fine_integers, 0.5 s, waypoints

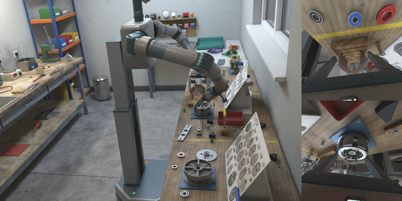R 448 0 84, -52 48 -71, -69 -73 0, 111. L 407 296 65, 0 -71 -71, 100 0 -1, 128. Base. Camera 543 -1889 953, -22 89 -40, 98 20 -10
44838,22,8376,-24798,9885,10285,11089,40714,29565,6484,17574,17654,-7339,12782,0,0,0

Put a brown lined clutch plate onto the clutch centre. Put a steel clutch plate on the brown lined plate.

44798,70,7799,-24844,9784,10215,9941,40749,29559,6452,17578,17652,-7318,12782,-2,9,5
